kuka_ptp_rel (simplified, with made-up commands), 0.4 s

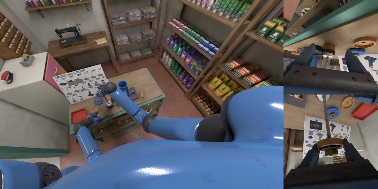R joints -38 25 90 5 -70 -6, 578 196 280, 50 49 -71, -70 71 0, 67. L joints 28 -8 95 42 -69 -72, 476 266 79, 58 -41 -71, 58 82 0, 86. Torso joints 820. Base. Camera 98 -16 901, 51 -13 -85, -24 -97 0

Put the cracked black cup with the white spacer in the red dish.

R: PTP_REL {A1 0.02, A2 0.39, A3 1.10, A4 -0.03, A5 -1.48, A6 0.11}
R: GRIP(52.3)
